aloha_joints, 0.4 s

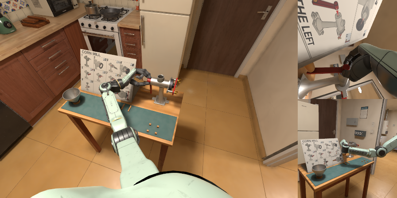R joints -56 42 53 -93 -85 35, 657 392 169, 50 -80 -33, 79 27 55, 18, tips 19 36 148, 30 74 149, 7 73 150, -13 51 67. Torso joints 585. Base. Head 31 49. Camera 97 41 739, 56 34 -75, 52 -85 0
[-0.979, 0.732, 0.928, -1.631, -1.477, 0.609, 0.16, 0.019, 0.036, 0.148, 0.030, 0.074, 0.149, 0.007, 0.073, 0.150, -0.013, 0.051, 0.067, 0.585, 0.000, 0.000, 0.000, 0.549, 0.851]

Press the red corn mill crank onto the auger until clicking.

[-0.978, 0.730, 0.933, -1.630, -1.475, 0.607, 0.19, 0.019, 0.034, 0.148, 0.030, 0.077, 0.150, 0.007, 0.075, 0.150, -0.013, 0.051, 0.067, 0.585, 0.000, 0.000, 0.000, 0.547, 0.852]
